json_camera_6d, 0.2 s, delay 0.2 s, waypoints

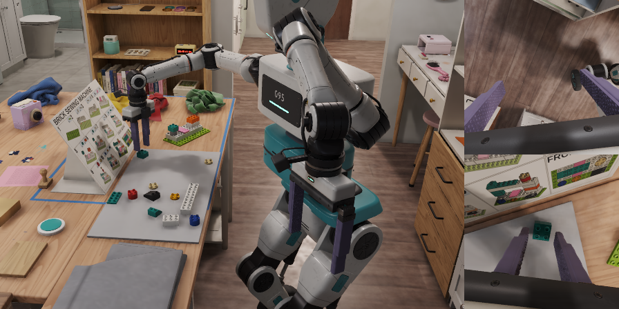R -343 -36 1838, -1 89 45, 51 -38 77, 43. L 159 174 927, -1 89 45, -45 -41 79, 128. Base. Camera 861, 1 -89 -45
{"right": {"position": [-0.343, -0.036, 1.838], "rotation": [-0.859, -0.237, 0.454, 0.512, -0.384, 0.768], "gripper": 0.043}, "left": {"position": [0.159, 0.174, 0.927], "rotation": [-0.893, 0.199, -0.404, -0.451, -0.406, 0.795], "gripper": 0.128}, "base": [0.000, 0.000, 0.000]}

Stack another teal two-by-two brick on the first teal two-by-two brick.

{"right": {"position": [-0.343, -0.014, 1.850], "rotation": [-0.859, -0.237, 0.453, 0.511, -0.384, 0.769], "gripper": 0.043}, "left": {"position": [0.159, 0.174, 0.927], "rotation": [-0.893, 0.199, -0.404, -0.451, -0.406, 0.795], "gripper": 0.128}, "base": [0.000, 0.000, -0.001]}
